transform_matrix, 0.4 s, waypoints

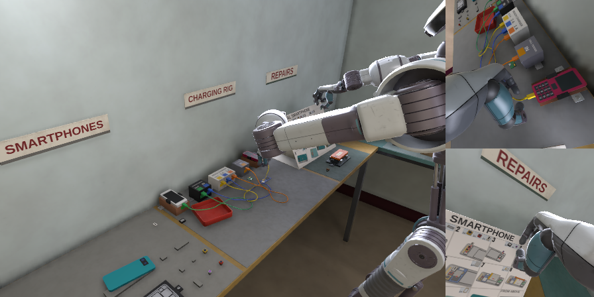R 719 -445 282, 26 0 -97, 95 -17 26, 4, tips 24 41 133, 27 76 136, 9 54 93. L 727 -33 48, 11 -38 -92, 24 -89 39, 12, tips 24 -36 133, 26 -81 136, 9 -54 93. Base. Camera -235 1059 825, 70 -57 -44, -63 -78 0
right matrix: 0.163 0.951 0.262 0.719 0.986 -0.168 -0.004 -0.445 0.041 0.259 -0.965 0.282; gripper: 0.004; thumb: 0.024 0.041 0.133; index: 0.027 0.076 0.136; middle: 0.009 0.054 0.093
left matrix: 0.965 0.239 0.110 0.727 0.263 -0.887 -0.379 -0.033 0.007 0.395 -0.919 0.048; gripper: 0.012; thumb: 0.024 -0.036 0.133; index: 0.026 -0.081 0.136; middle: 0.009 -0.054 0.093
base: 0.000 0.000 0.000

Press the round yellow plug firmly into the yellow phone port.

right matrix: 0.163 0.951 0.262 0.719 0.986 -0.168 -0.004 -0.445 0.040 0.259 -0.965 0.282; thumb: 0.024 0.040 0.134
left matrix: 0.994 0.097 0.048 0.678 0.108 -0.928 -0.356 -0.031 0.010 0.359 -0.933 0.109; gripper: 0.036; thumb: 0.021 -0.019 0.141; index: 0.023 -0.098 0.143; middle: 0.009 -0.055 0.092
